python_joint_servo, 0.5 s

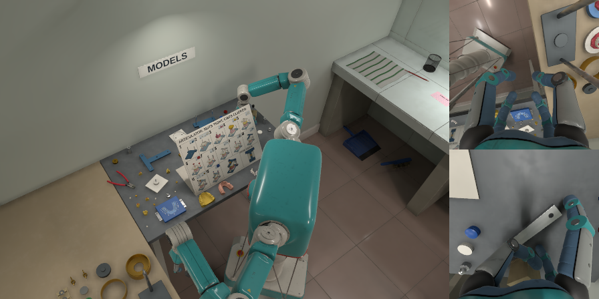R joints 111 115 -130 115 97 -66 96, 305 -537 13, -1 2 -100, 14 -99 -2, 2, tips 0 24 85, 79 0 119, 0 39 123, -79 0 120. L joints 97 104 -73 125 -64 96 121, 325 392 199, 0 1 -100, 21 98 0, 40, tips 0 27 123, 27 0 123, 0 -27 123, -27 0 123. Torso joints 370. Base. Camera 69 876 1474, 15 -63 -77, -97 -25 2
right.servo_j([1.932, 2.001, -2.264, 2.003, 1.697, -1.154, 1.672])
right.gripper.move(0.002)
right.move_thumb(0.000, 0.024, 0.085)
right.move_index(0.079, 0.000, 0.119)
right.move_middle(0.000, 0.039, 0.123)
right.move_ring(-0.079, 0.000, 0.120)
left.servo_j([1.698, 1.820, -1.268, 2.180, -1.121, 1.679, 2.119])
left.gripper.move(0.040)
left.move_thumb(0.000, 0.027, 0.123)
left.move_index(0.027, 0.000, 0.123)
left.move_middle(0.000, -0.027, 0.123)
left.move_ring(-0.027, 0.000, 0.123)
torso.move(0.370)
base.move(0.000, 0.000, 0.000)

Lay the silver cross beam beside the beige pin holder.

right.servo_j([1.957, 2.006, -2.209, 2.001, 1.731, -1.227, 1.680])
right.gripper.move(0.000)
right.move_index(0.078, 0.000, 0.120)
right.move_middle(0.000, 0.037, 0.122)
left.servo_j([1.698, 1.819, -1.269, 2.179, -1.121, 1.679, 2.118])
left.move_ring(-0.028, 0.000, 0.123)
